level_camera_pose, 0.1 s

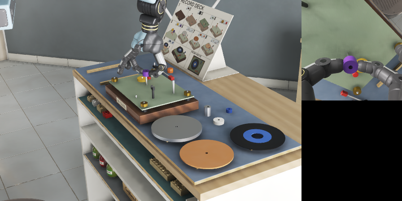R -46 681 1693, -13 99 6, -88 -14 46, 21, tips 0 -26 157, 30 94 176, 0 19 159, -30 94 176. Base. Camera 795, -2 42 91, 100 4 0
R488670673487599506412486546021t500500500i500500500m500500500r500500500 B500500500

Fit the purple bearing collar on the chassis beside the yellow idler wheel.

R488672673487599506413486546006t500505497m500492497
